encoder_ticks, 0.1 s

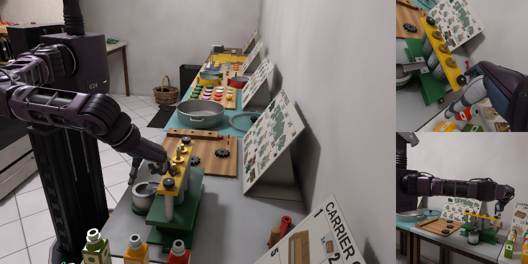R joints 91 63 -93 72 115 -59 -42, 558 -337 1029, 0 0 -100, 71 70 0, 61, tips 13 -11 103, 11 89 104, 5 36 62, -8 34 55, -18 32 50. Torso joints 705. Base. Camera 863 -798 1408, -35 83 -43, 92 39 2
3080,2764,991,2870,3354,1382,1565,61,13,-11,103,11,89,104,5,36,62,-8,34,55,-18,32,50,705,0,0,2048

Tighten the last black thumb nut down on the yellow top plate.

3075,2703,999,2807,3351,1379,1566,59,13,-11,104,12,89,104,5,37,62,-8,34,55,-18,33,49,705,0,0,2048
